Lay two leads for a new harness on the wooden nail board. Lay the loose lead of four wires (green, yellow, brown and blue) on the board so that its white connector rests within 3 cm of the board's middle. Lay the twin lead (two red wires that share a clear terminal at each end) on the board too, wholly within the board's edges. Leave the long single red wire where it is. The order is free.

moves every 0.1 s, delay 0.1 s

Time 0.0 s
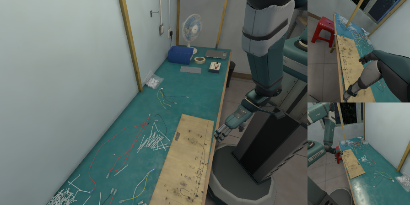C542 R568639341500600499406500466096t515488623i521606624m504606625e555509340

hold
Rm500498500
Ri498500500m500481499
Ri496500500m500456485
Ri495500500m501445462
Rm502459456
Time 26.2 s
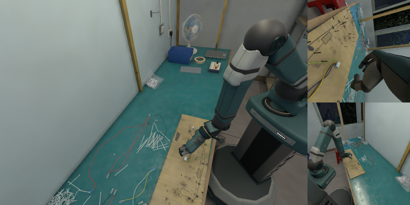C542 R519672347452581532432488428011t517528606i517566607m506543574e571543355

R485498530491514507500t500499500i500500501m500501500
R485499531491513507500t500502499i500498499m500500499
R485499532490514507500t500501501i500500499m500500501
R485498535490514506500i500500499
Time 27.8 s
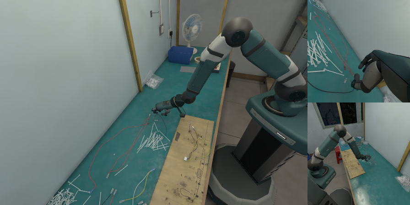C542 R490671408475595517405472515010t517529607i518565608m506543574e567549388

R484510541492510491500
R488507531494508493500
R492504521496505496500
R496502511498503498500
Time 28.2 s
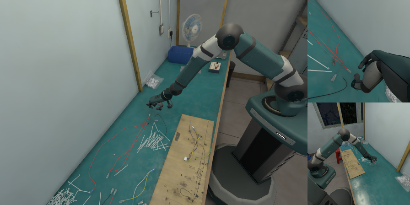C542 R483675423490599509406487531010t517529607i518565608m506543574e565555395

hold
hold
hold
hold
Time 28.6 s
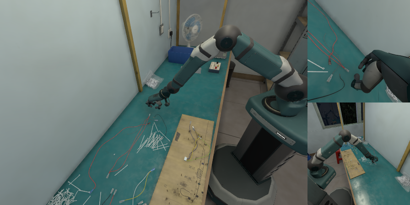C542 R482676426492599507406490534010t517529607i518565608m506543574e565557396

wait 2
R495506501499500498500
R490513502498500496500
R484521502496500494500
R481525502495500492500
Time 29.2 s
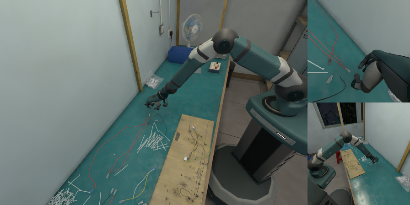C542 R480679427496600505406494534010t517529607i518565608m506543574e563559396

R482526502496500494500
R487524502498500497500
R493520501499500499500
R497516500
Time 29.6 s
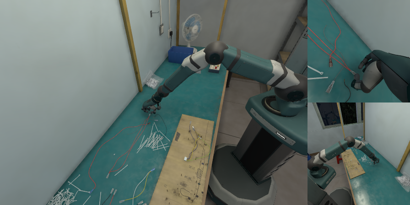C542 R474690427504600501406503534010t517529607i518565608m506543574e557572398

R499513500
R500509500
R500505500
hold
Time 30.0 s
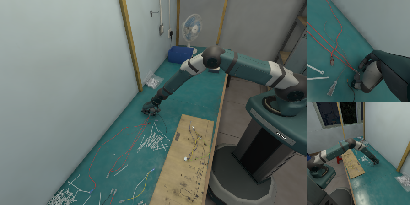C542 R473694427503600501406503534010t517529607i518564607m506543574e556577398

hold
Rt500505500i500496501
hold
hold
Rt501502499i501495500
